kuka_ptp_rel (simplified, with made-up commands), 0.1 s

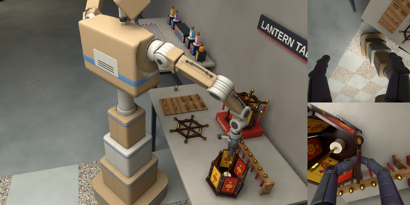R joints 17 81 -69 67 -37 10 46, 166 -653 167, 2 0 -100, 85 53 2, 0, tips 0 -9 145, 0 7 146. L joints 132 38 -112 112 -84 32 -111, 352 280 545, 0 0 -100, 0 -100 0, 126, tips 0 75 146, 0 -74 147. Torso joints 735. Base. Camera -808 -929 1231, 60 51 -62, 67 -74 2

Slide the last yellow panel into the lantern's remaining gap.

; hold
